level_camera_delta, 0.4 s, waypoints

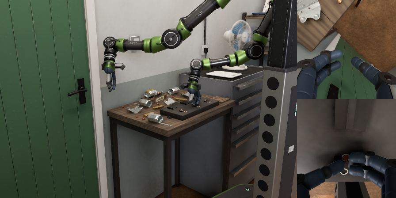R 270 525 1651, 12 99 3, 54 -9 84, 6, tips 0 -12 128, 12 13 131, -12 10 130. L -215 375 1525, 0 100 0, -11 0 -99, 17, tips 0 17 146, 12 -17 147, -12 -17 147. Base. Camera 558, -1 28 96, 100 2 0

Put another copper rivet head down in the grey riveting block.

R500499500500500500513t500490503i500502500m500505501 L500500500500500500501t500500500i500499500m500499500 B500500500
